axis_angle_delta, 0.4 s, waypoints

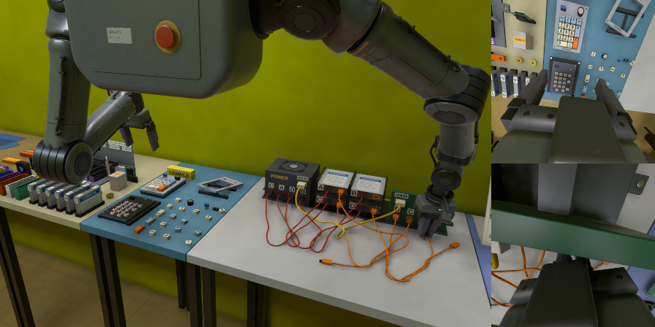R 483 -527 19, 19 8 -98, 36 -93 0, 13. L 305 350 223, 26 0 -97, 0 -100 0, 94. Base. Camera -579 -399 593, 85 37 -36, 40 -92 1

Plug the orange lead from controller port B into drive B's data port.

right position: -0.9 0.4 7.2; rotation: -0.17 -0.07 -0.98 1.1; gripper: 0.0
left position: 0.0 -0.1 0.0
base: 0.0 0.0 0.0
